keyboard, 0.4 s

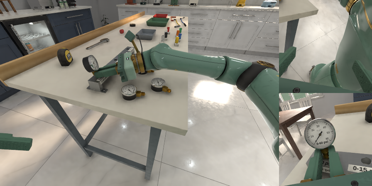R -137 201 334, -97 21 -11, -11 0 99, 13. L -183 176 29, 88 46 11, 24 -24 -94, 110. Camera 253, 0 66 75, 100 0 0

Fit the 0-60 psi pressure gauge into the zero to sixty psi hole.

R> f1 s1 z40
